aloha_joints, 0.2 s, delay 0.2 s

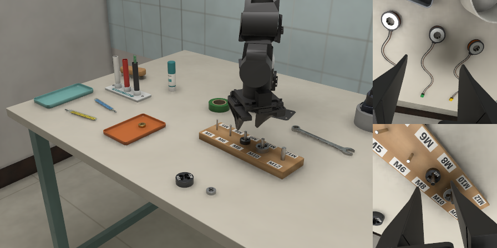R joints 21 4 112 64 89 -25, 293 -230 70, -1 1 -100, -71 70 1, 43. L joints 2 25 75 80 91 1, 397 294 115, -1 3 -100, 2 100 3, 75. Camera 1066 113 491, -75 -49 -45, -54 84 -2
[0.029, 0.438, 1.313, 1.401, 1.596, 0.010, 1.00, 0.360, 0.065, 1.963, 1.116, 1.559, -0.435, 0.58]

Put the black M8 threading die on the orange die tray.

[0.029, 0.438, 1.313, 1.401, 1.596, 0.010, 1.00, 0.364, 0.066, 1.965, 1.109, 1.559, -0.419, 0.58]
